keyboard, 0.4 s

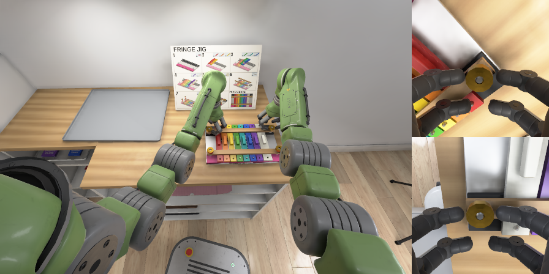R 298 629 524, 0 100 0, -100 0 -5, 32, tips 19 -24 131, 18 24 131, -18 16 128, -18 -17 129. L 25 629 511, 0 100 0, -75 0 67, 31, tips 19 23 131, 18 -24 130, -18 -17 129, -18 17 128. Base. Camera 663, 0 81 59, 100 0 0

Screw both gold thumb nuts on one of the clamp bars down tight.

R> a1 q2 x4 thumb 0 2 0 index 0 -3 0 middle 0 1 1 ring 0 -1 0 L> a1 q3 x3 thumb 0 -1 0 index 0 3 0
